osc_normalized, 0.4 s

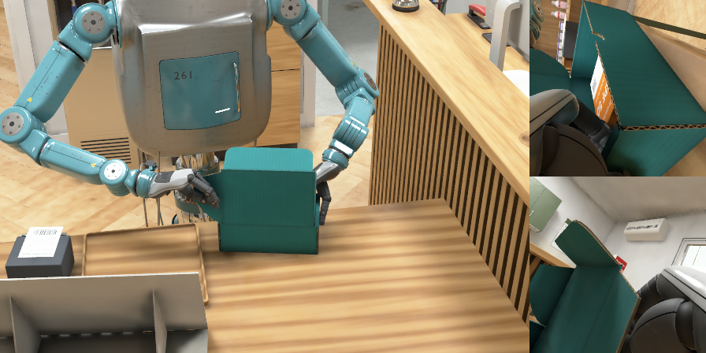R 467 -49 943, 29 73 -62, 51 43 75, 0, tips 13 49 121, 23 46 124, 3 54 125. L 470 189 847, 57 -7 -82, 9 100 -2, 5, tips 13 -32 124, 19 -50 124, 4 -54 125. Base. Camera 1937 -327 1913, -83 22 -52, 27 96 -1

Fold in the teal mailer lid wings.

[0.000, 0.000, 0.000, 0.000, 0.000, 0.000, 0.99, 0.017, 0.079, -0.038, -0.016, -0.051, -0.029, 0.004, -0.031, -0.015, 0.004, 0.020, 0.029, 0.000, 0.000, 0.000, 0.81, -0.052, 0.171, 0.058, 0.000, -0.063, 0.020, -0.005, -0.082, 0.031, 0.000, 0.000, 0.000]
